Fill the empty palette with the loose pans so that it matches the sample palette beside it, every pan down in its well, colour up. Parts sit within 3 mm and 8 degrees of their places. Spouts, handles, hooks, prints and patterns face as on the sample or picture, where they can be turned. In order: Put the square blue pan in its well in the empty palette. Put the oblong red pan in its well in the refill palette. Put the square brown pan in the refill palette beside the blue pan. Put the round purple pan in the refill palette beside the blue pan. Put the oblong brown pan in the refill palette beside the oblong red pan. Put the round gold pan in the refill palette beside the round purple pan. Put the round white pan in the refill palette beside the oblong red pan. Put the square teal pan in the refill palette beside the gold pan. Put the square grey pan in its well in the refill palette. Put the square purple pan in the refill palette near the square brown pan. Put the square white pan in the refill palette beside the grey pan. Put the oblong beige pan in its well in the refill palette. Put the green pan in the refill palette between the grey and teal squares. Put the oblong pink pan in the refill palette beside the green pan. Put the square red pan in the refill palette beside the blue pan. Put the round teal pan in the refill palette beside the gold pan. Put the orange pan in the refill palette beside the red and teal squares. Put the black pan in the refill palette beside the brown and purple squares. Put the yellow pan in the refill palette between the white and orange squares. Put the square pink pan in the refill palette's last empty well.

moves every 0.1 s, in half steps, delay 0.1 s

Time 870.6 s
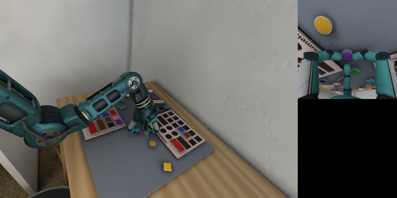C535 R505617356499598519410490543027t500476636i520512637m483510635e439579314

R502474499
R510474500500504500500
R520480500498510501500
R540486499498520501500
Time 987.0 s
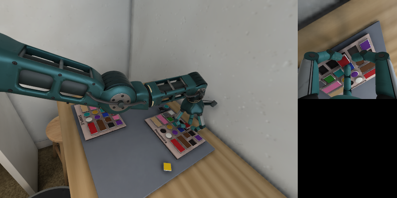C535 R557614359511598484456490411029t500476636i518510635m479512636e483554325

R503504500500502500500m502497499
R503506500m502497499
R500506500m502497499
R500504500m502497498
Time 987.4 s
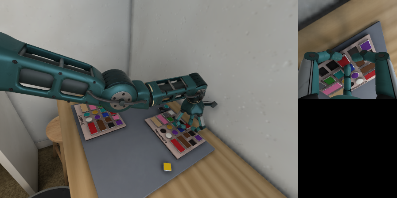C535 R557615359511598484456490411029t500477636i518510635m479512637e483553326

R500504500m502497498
Rm502497498
Rm502497499
Rm502497499
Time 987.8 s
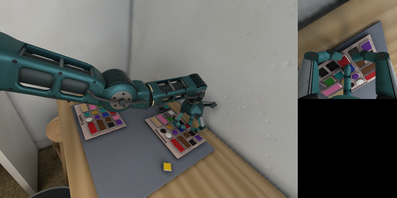C535 R557615359511598484456490411029t500476636i518510635m479512636e483552326

Rm502497499
Rm502497499
Rm502497499
Rt500502499m502497499
Rt500501500m501499500
Rt500499500m499500500
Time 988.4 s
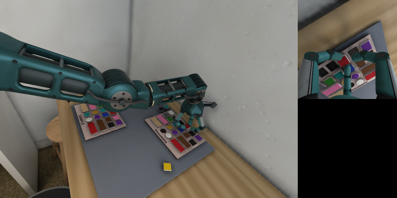C535 R557615359511598484456490411029t500476636i518510635m479512637e483552326

Ri501501500m499501500
R500500500t500499500
R500496500t500499500
R500490500
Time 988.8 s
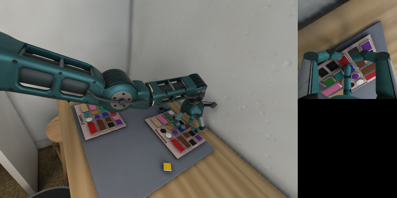C535 R557615359511598484456490411030t500475637i519511635m479512636e483552326

R500486500i502501501
R500486500
R500492500i502501501
hold
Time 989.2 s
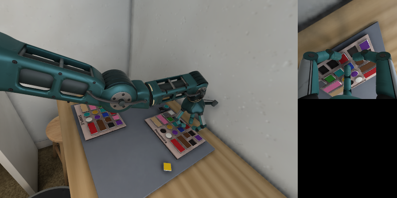C535 R557613359511598484456491411032t500475636i520512636m478512636e483553326

hold
R495500509506498501500t500497500i504502501m497502500
R487498523508498501500
R477500543511496501500
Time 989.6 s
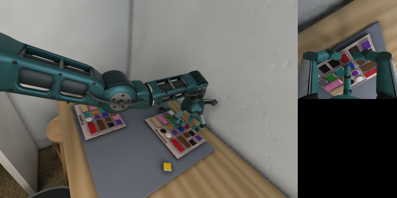C535 R556613361511599487456492410036t500473636i522513636m477513636e483553326

R469500564516494501500
R460500579517494502500
R454500588518494504500
R454500594520494503500
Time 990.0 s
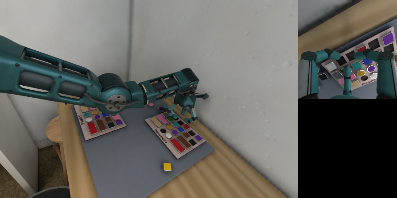C535 R549612375510600498460502408039t500472637i524514637m475514636e479557328

R452500592520494503500
R458500583520494503500
R465502572517494502500
R475506550514494502500
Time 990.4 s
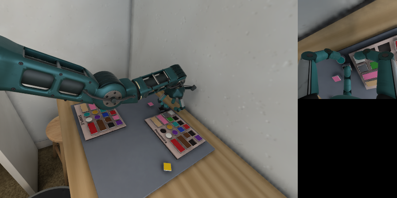C535 R540613395508599512464514408040t500472637i524514637m475514636e474559334

R486506531510496500500
R494510512506498501500
R498508504
R500504500
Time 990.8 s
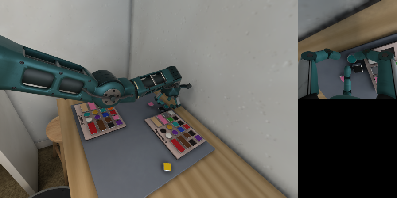C535 R537614401507598518466519408040t500472637i524514637m475514636e473559336

hold
hold
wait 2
R500510500
R500520500
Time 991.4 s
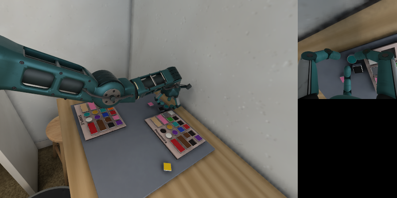C535 R537615401507598518466519408040t500472637i524514637m475514636e473559336

R500518500
R500508500
R500502500
hold
hold
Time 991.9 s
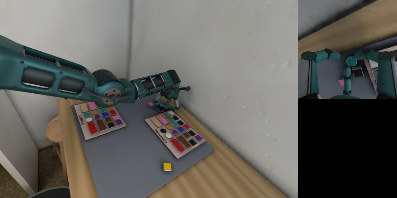C535 R537618401507598518466519408040t500472637i524514637m475514636e473559336

Rt500506500i496497500m504497500
hold
Ri496497500
Rt500500499i499499499m501499499
Rt500500499i498499499m502499499
hold
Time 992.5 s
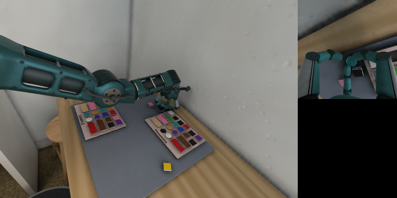C535 R537618401507598518466519408030t500478636i520512636m479512636e473559336

Rt500501500i498499499m502499499
Rt500501500
R500494500
R500486500
R500476500
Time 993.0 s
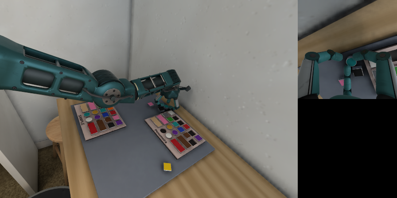C535 R537617401506598518466519408029t500478636i520512636m479512636e473559336

R499472498
R497474490
R494480476500496500500
R492486453500494500500
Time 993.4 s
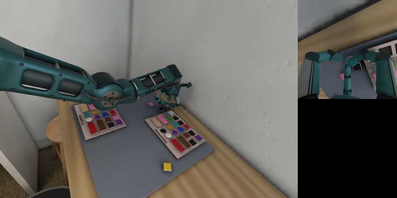C535 R536612399507598518466519408029t500478636i520512636m479512636e472560335

R489492433500492500500
R482498415498492501500
R482498405498490501500
R481500401498490501500
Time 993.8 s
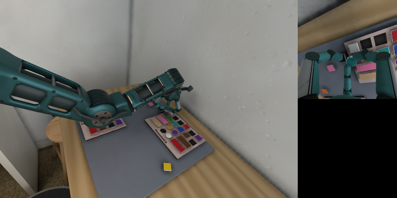C535 R533610384506598518472519406029t500478636i520512636m479512636e469570327

R481500401501490502500
R483502409501490502500
R486502423498492501500
R488502446498494501500
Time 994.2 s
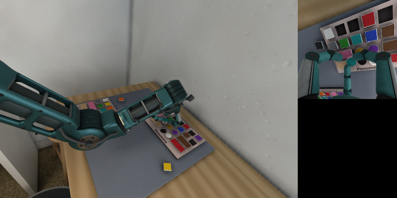C535 R530610364505598519479520404029t500478636i520512636m479512636e465579315

R494504466498494501500
R499514486
R499522496
R500520500
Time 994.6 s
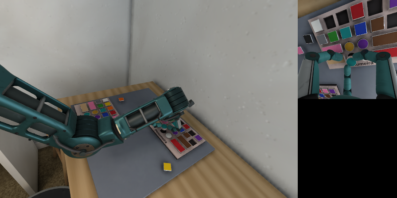C535 R528612358504598519482519404029t500478636i520512636m479512636e464581311

R500510500
R500504500
hold
hold
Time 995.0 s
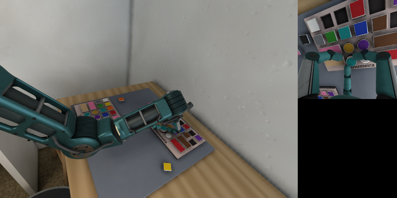C535 R528614358503598518482519404029t500478636i520512636m479512636e464582310

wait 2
R500502500
R500504500
R500506500
R500508500
R500508500
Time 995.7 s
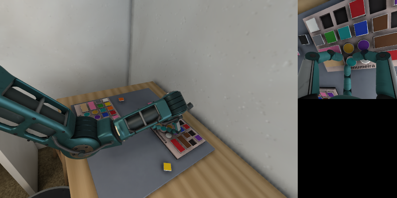C535 R528615358503598518482519404029t500478636i520512636m479512636e463582310

R500506500
hold
hold
hold
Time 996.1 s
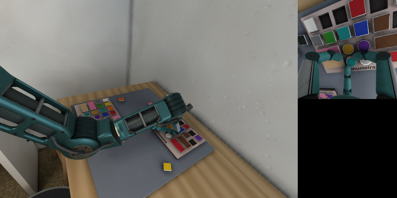C535 R528616358504598518482519404029t500478636i520512636m479512636e463582310

hold
hold
Rt500498501i500500499m501500500
Rt500497501i501501500m499500500
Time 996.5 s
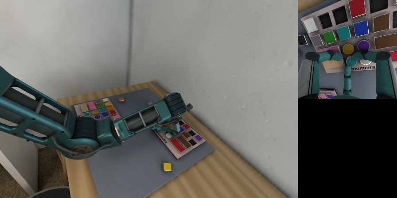C535 R528616358504598518482519404029t500478636i520512636m479512636e463582310

R500500500t500496500i502501500m499501500
R500496500t500498500i502501501
R500490500i502501501
R500486500
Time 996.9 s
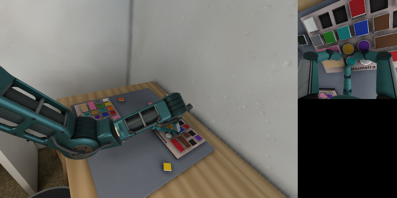C535 R528616358503598518482519404033t500475636i521512636m478512636e463582310

R500486500
R500490500
hold
hold
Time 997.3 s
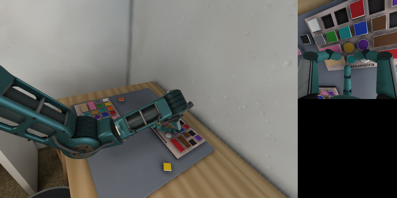C535 R528614357504598518482519404034t500475636i522513637m478513636e464582310

hold
R495498506499494498500t500497500i502501500m497502500
R484494515498488497500
R468492530495478494500m498501500
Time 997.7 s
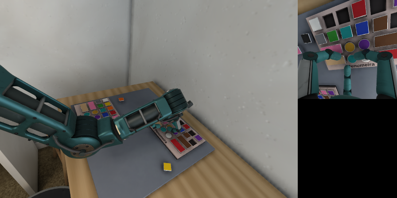C535 R528613358504598518484518403037t500473636i523513637m477513636e464582311

R453496544492470493500
R440498554492464493500
R434498561493464490500
R432500562493464490500
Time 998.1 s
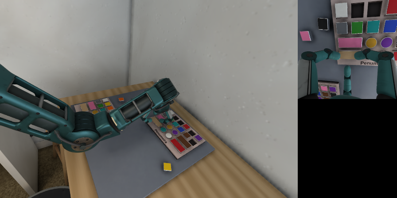C535 R517612368506599514508514401040t500472636i524514637m476514636e461583315

R430500564493464490500
R430500564492466493500
R429500562492466493500
R430500564494464492500
